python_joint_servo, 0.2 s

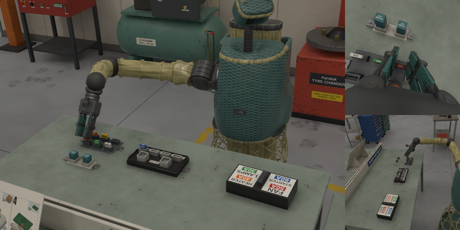R joints 149 90 47 116 78 73 33, 672 -579 70, 58 -5 -81, -10 -99 -1, 28. Torso joints 427. Base. Camera 2070 420 1049, -81 -34 -48, -35 93 -5
arm.servo_j([2.593, 1.568, 0.825, 2.019, 1.364, 1.282, 0.578])
arm.gripper.move(0.028)
torso.move(0.427)
base.move(0.000, 0.000, 0.000)

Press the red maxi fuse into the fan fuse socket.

arm.servo_j([2.622, 1.519, 0.851, 2.016, 1.407, 1.326, 0.603])
arm.gripper.move(0.000)
